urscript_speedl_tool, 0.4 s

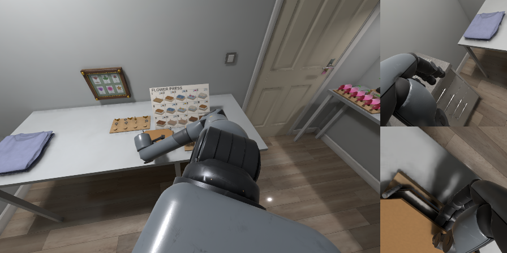R -214 699 553, -11 45 89, 9 89 -44, 10, tips 16 34 123, 25 61 124, 6 61 124, -13 42 58. L -475 194 -78, 0 100 0, 94 0 -35, 96, tips 17 13 122, 29 -106 123, 6 -107 125, -18 -107 121. Base. Head -70 45. Camera 772, 0 70 71, 100 0 0

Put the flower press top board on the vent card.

speedl(in_tool([0.000, -0.005, -0.059, 0.00, 0.00, 0.00]), a=5) # right
rq_move(226) # right
set_thumb([0.000, -0.003, 0.000]) # right
set_index([0.000, 0.000, 0.000]) # right
set_middle([0.000, 0.000, 0.000]) # right
set_ring([0.000, -0.002, 0.011]) # right
speedl(in_tool([0.000, 0.000, 0.000, 0.00, 0.00, 0.00]), a=5) # left
rq_move(0) # left
set_thumb([0.000, 0.000, 0.000]) # left
set_index([0.000, 0.000, 0.000]) # left
set_middle([0.000, 0.000, 0.000]) # left
set_ring([0.000, 0.000, 0.000]) # left
set_base([0.000, 0.000, 0.000])
set_head([0.00, 0.00])
